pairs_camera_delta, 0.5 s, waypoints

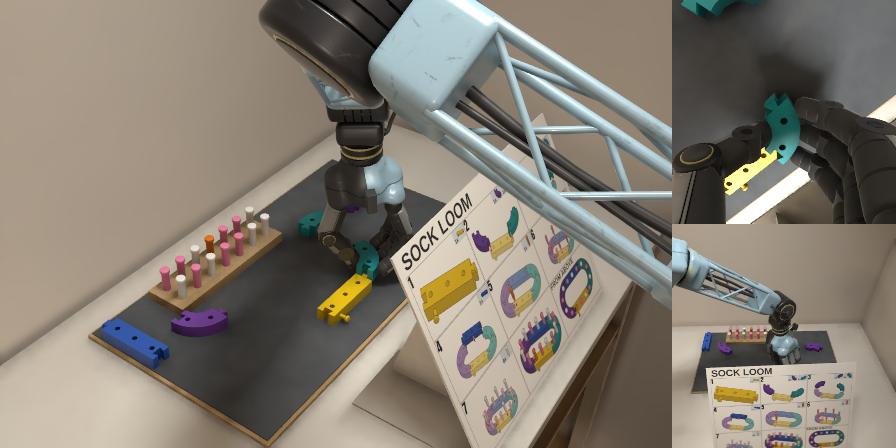R 48 44 1245, 6 80 60, 98 -15 9, 25, tips 0 -23 175, 30 19 176, 0 25 178, -30 19 176. Base. Camera 823, 2 -81 -59

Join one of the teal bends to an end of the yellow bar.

position x=+0 y=+6 z=+4 grip=-15 thumb thumb_x=+0 thumb_y=+11 thumb_z=-4 index index_x=+0 index_y=-3 index_z=-1 middle middle_x=+0 middle_y=-12 middle_z=-4 ring ring_x=+0 ring_y=-3 ring_z=-1
